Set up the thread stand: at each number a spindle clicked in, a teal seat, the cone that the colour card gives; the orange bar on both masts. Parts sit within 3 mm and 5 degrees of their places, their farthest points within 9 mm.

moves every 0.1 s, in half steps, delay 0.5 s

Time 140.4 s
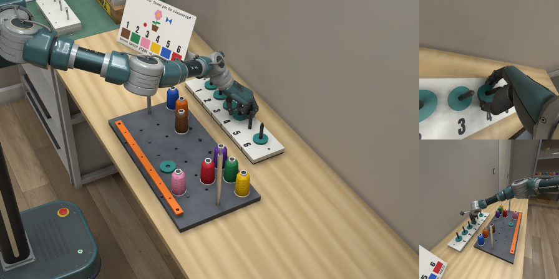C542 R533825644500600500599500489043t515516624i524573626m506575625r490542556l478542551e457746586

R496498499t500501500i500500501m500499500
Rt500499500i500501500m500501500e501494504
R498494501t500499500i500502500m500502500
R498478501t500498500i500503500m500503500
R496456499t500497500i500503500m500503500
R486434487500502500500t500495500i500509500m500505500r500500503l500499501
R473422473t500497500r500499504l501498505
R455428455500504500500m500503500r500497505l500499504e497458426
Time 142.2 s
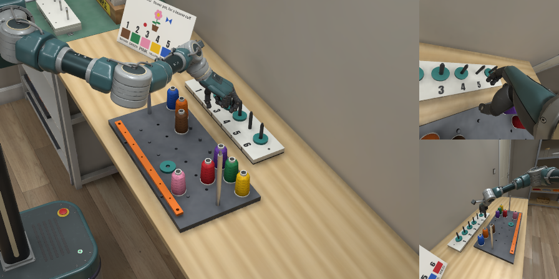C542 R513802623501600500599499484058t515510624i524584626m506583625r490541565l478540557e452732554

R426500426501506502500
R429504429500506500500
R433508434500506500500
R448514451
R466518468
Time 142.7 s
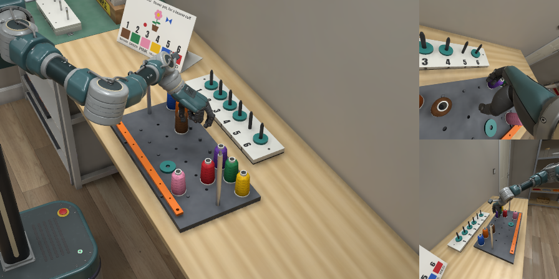C542 R493801603501600500597499477058t515510624i524584626m506583625r490540566l478540559e438729534

R483512484
hold
hold
hold
hold
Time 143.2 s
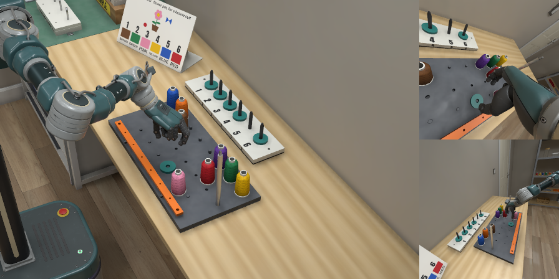C542 R476803584501600501596499472058t515510624i524584626m506583625r490540566l479539560e421727519

R501516496
R503534491
R502554491
R499568496
R498572501
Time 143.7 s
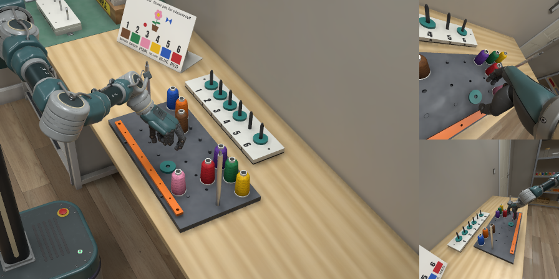C542 R474804582500600500596500472058t515510624i524584626m506583625r490540566l479539560e419726518

R496566501
R496548501
R496528499
R498512501e511496507
Re506496505
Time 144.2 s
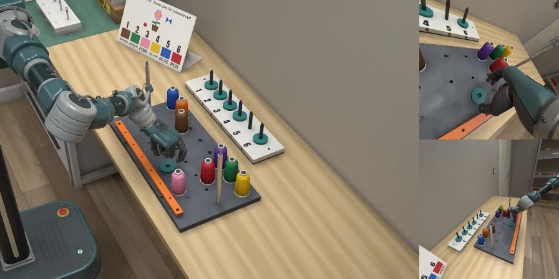C542 R475818581500600500596500472058t515510625i524584626m506583625r490540566l479539560e422728520

Ri500499499
hold
hold
Rt500505500i500495500m500495500
hold
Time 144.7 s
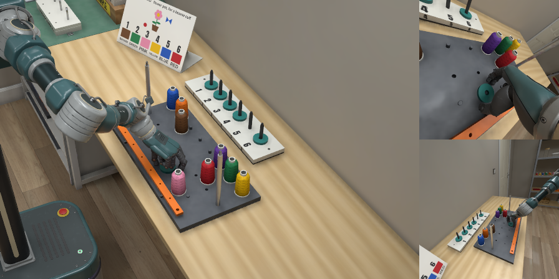C542 R475827581501600500596499472058t515510625i524584626m506583625r490540566l479539560e427731523

Ri500495501
Rt500504500i500495501m500496501
Rt500504500i500495500m500496500
Rt500504500i500494500m500495500
R494502500t500499500i500494500m500495500
Ri500494500m500501500
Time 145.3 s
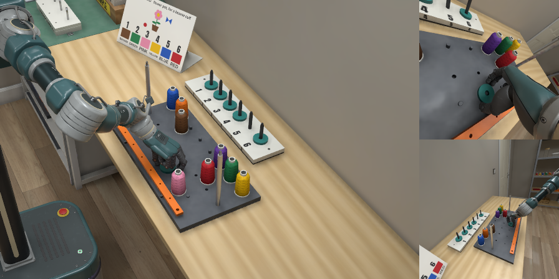C542 R475827581501600500596499472051t515513625i524579625m506579625r490540566l479539560e427731523

R494502500499502502500t500502500i500498500m500499500
Rt501509499i499498499m500498499r500500499l500500499
Rt501512499i499496499m500495499r500500497l500500497
Rm500496499l501500497
R496494499i499494499m500495499r500500497
R496478499r500500497l501501497
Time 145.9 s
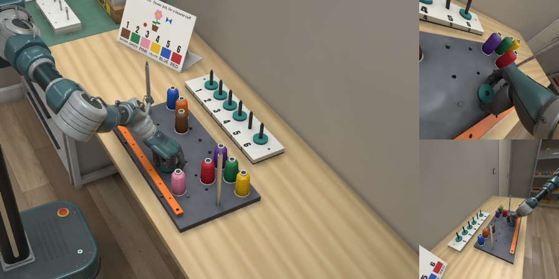C542 R475827581501600500596499472045t515514625i524573626m506575625r490540566l479539560e427731523

R509458510500498500500r500500497
R530442524i499495499r500500497
R554440542500496500500r500500497l500500498
R571448556500494500500
R581458562500494500500r500501497l500500498
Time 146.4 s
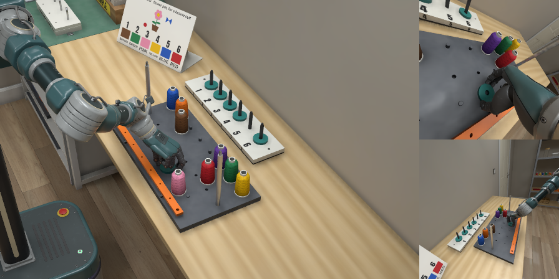C542 R475826581500600500596500472042t515517625i524574626m506575625r490540563l479539557e427731523

R583464563500494500500e555498553
R584468565499492498500
R584470567499492498500r499501499l500501499
R584474565499492498500
R584474565499492498500
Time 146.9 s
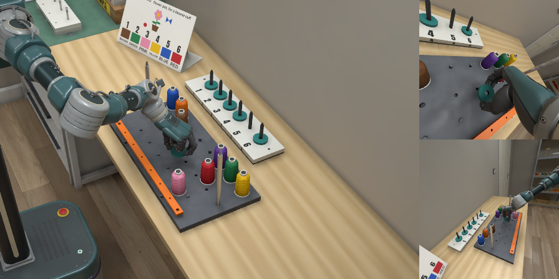C542 R486813589500600500597500474042t515517625i524573625m506574625r490540559l479540553e430730526

R584476565499492498500t500509498r500501499l500501499
R586478566501494498500e542500579
R586482566501494498500e540500586
R584484565499494498500e536502594
R571494556499494498500
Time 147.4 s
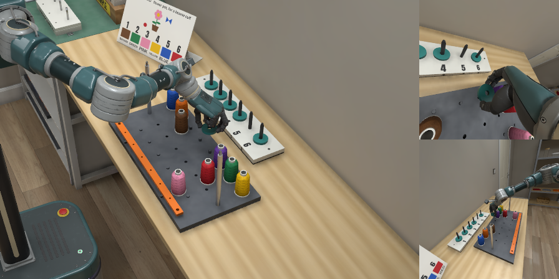C542 R509805606500600500598500481042t515517625i524573625m506574625r490541557l479541552e445730542

R552504541
R527510521
R508504506
R498500501
hold
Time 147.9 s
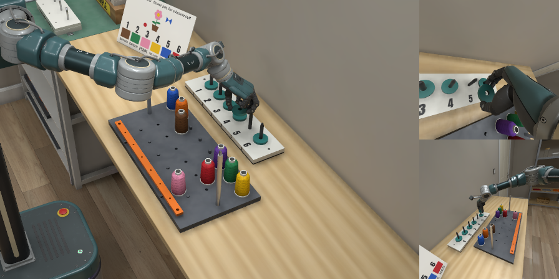C542 R533801623499600500599501487042t515517624i524573625m506574625r490542556l478542551e456731564

hold
hold
hold
hold
R496514501
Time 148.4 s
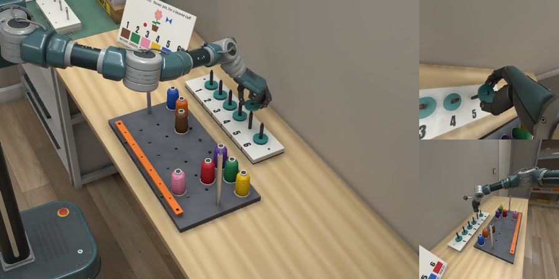C542 R541802629500600500599500489042t515517624i524573625m506574625r490542556l478542551e458733574

R497530503
R497536503
R498532501
R498536501
R496546499
R496556501e499526523
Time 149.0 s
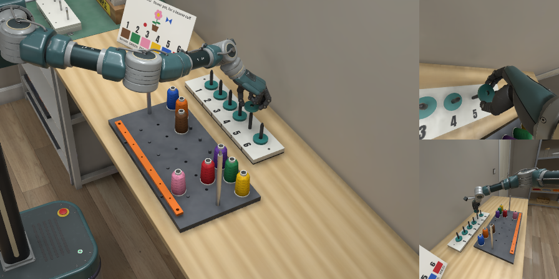C542 R541804629500600500599500489042t515517624i524573625m506574625r490542556l478542551e458733574

R496560501
R496548501
R496532501
R498514501
hold
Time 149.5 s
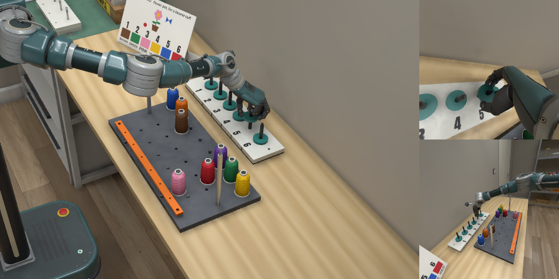C542 R541816629500600500599500489042t515517624i524573625m506574625r490542556l478542551e458739577

hold
hold
hold
R496498501t501505500i500498500m500498500
R496496501t500499500i500499500m500499500
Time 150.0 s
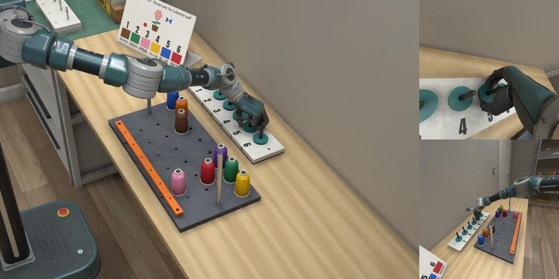C542 R541825630500600500599500489042t514516624i524573625m506574625r490542556l478542551e457745581

Ri500501500m500501500
R496492501t500499500i500502500m500502500
R496476501t500498500i500503500m500503500
R496456499t500497500i500503500m500503500
R491432498t500495500i500508500m500507500r500498503l500499501
R483414499t501497500r500498506l500498505e502454466
R458416498r500500505l500499504e498450452
R432428495r500500503l501499506
R410448493r500500502
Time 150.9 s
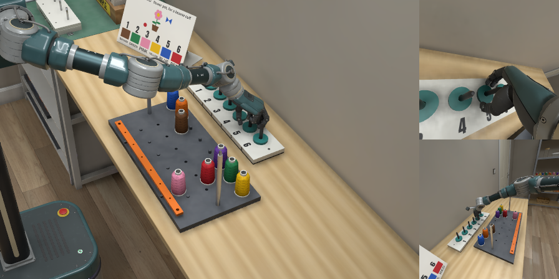C542 R541822630500600500599500489047t514514624i524576625m506577625r490542556l478542551e457744581

R400466494r500500502l501499504
R396482495r500500502l500500502
R394490496r500500502e482488453
R394498494r500500502
R394500494r500500502
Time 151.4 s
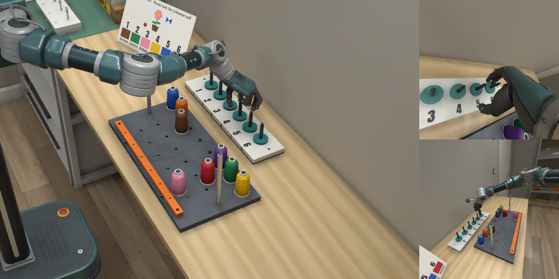C542 R530802629501600500599499489058t515510624i524583625m506583625r490541562l478540556e457732568

R396506493
R402512493
R426520497
R454522499
R477514500
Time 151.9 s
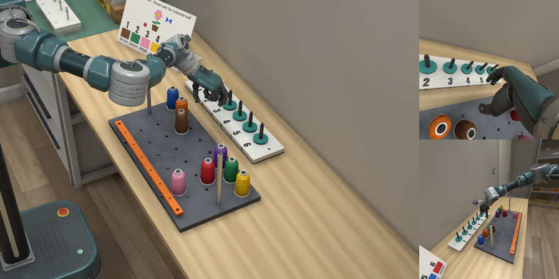C542 R503798627501600500599499489058t515510624i524583625m506583625r490541565l478539559e452729554

hold
R496500501501500502500
hold
hold
R499520502t500504500i500497500m500497500e503500503
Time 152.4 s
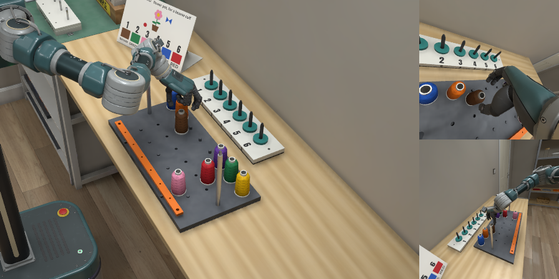C542 R484802626501600500599499489058t515510624i524583625m506583625r490541566l478539559e449732549

R497542503i500499500m500499500
R497552503t500508500i500496500m500496500r500500499l501500499
R496548501t500500501i500499500m500499500r500499500l501500500
R496530501t500505500i500497500m500497500
R496510501500498500500t500499500i500499500m500499500r500500501l500500501
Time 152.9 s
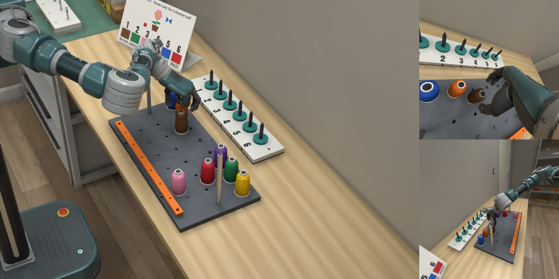C542 R484803626500600500599500489058t515510624i524583625m506583625r490541566l478539559e449732549

hold
hold
hold
Rt500502500i500497500m500497500
Rt500505500i500495500m500495500
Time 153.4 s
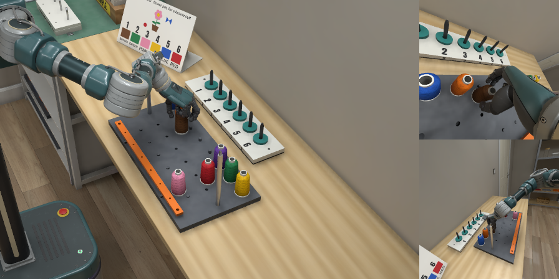C542 R484814626500600500599500489048t515516625i524579625m506579625r490540566l479539559e450736552

Ri500495500m500495500
Rt500504500i500495500m500495500
Rt500504500i500495500m500495500
Rt500504500i500495500m500495500
Rt500499500i500499500m500498500
Rt500504499i499498499m500499499r500500499l500500499
Rt501509498i499497499m500497498r500500497l500500498
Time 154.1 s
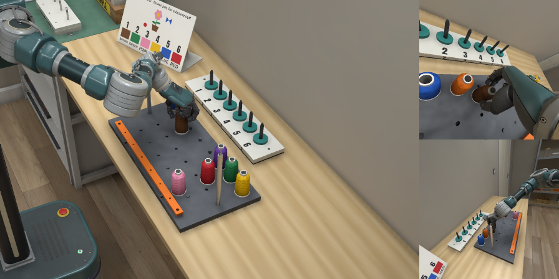C542 R484814626500600500599500490041t515519624i524575625m506575625r490540566l479539560e450736551

Rt501513497i499495499m500496498l501500497
R496496501t501512498m500495499r500500497
R496482501i500494499r500500497l501500497
R498464501r500500497
R498438501t500510498m500494498r500500497l500500498
R499418504r500500497l500500498e498462486
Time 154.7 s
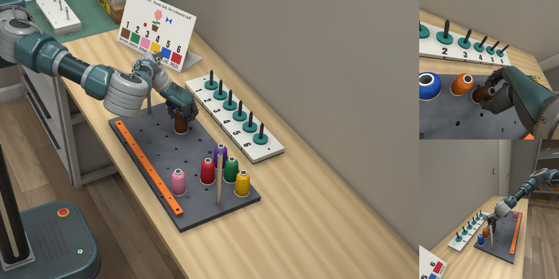C542 R484814626500600500599500490036t515521624i524571625m506571625r490540565l479539559e450736551

R505404515
R510406535498496501500i499494499r500501497l500501498
R520426561498492501500
R531450583500490500500
R537470596499488498500t501511498m500495499r499501499l500501499e532490580
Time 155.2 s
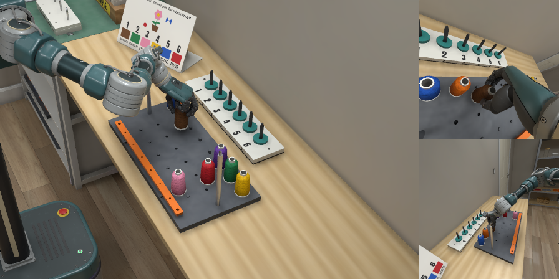C542 R484807626500600500599500490034t515522624i524571625m506571625r490540561l479539555e449734550

R538486601499486498500e529494585
R536496602502486499500e524500589
R536502600502486499500r500501499l500501499e519502584
R538506599501486498500
R538508599501488498500
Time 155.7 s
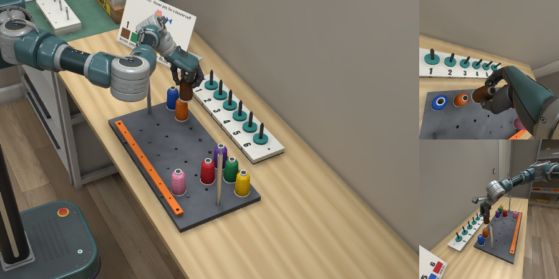C542 R488786638499600500600501494034t515522624i524571625m506571625r490541557l479540552e454726558

R535512598502488499500
R533518590499490498500
R524524568499494498500
R515524544501496498500e493514548
R508516519e496506520
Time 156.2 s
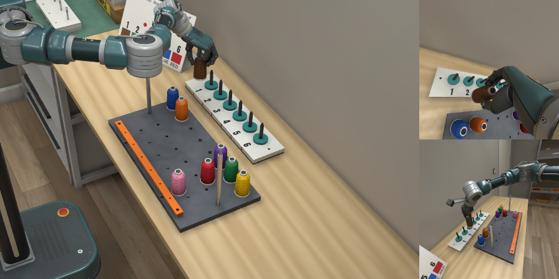C542 R499785665500600500600500507034t515522624i524571625m506571625r490542556l478542551e460725582

hold
hold
hold
hold
hold
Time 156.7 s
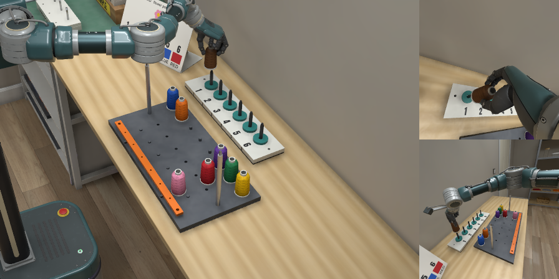C542 R507790686499600499599501515034t515522624i524571625m506571625r490542556l478542551e459729602

hold
R497514503
R497528503
R497536503
R499538502
R498550501
R496560499
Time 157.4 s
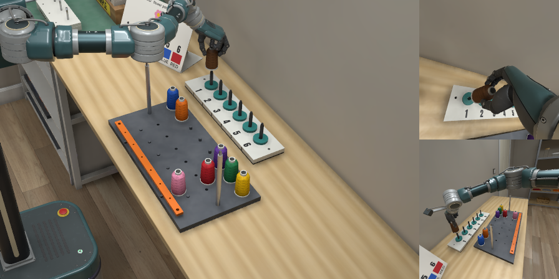C542 R508791687500600500599500515034t515522624i524571625m506571625r490542556l478542551e459730603

R496556499e493526512
R496540501t502511498r500501500
R498518501
hold
hold
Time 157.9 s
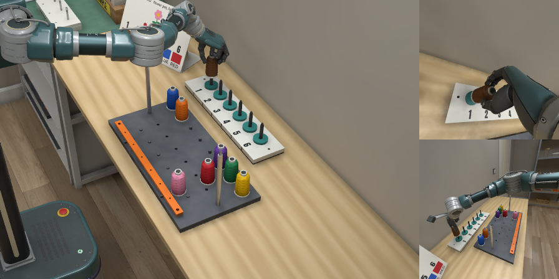C542 R508802687500600500599500515034t515522624i524571625m506571625r490542556l478542551e458735605

hold
hold
Rt501505499i500497499m500497499
R498498501t500501500i500500501m500499500
R498496501t500499500i500501500m500501500
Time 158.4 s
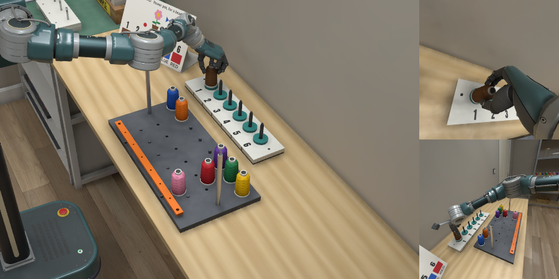C542 R508811687500600500599500515034t516522624i524571625m506571625r490543556l478542551e457739606

R496492501t500499500i500502500m500502500
R497478497t500498500i500502500m500503500
R499462488t500497500i500503500m500503500
R504458457500502500500t500495500i500506500m500506500r500498503l501498502
R509462424500506500500r500497504l500499503
R509472403500508500500t499498500r500498506l501498506e509480416
R510480399500508500500l500499504e504478413
R510486399501508502500
R510490399499508502500r500500502l500500502
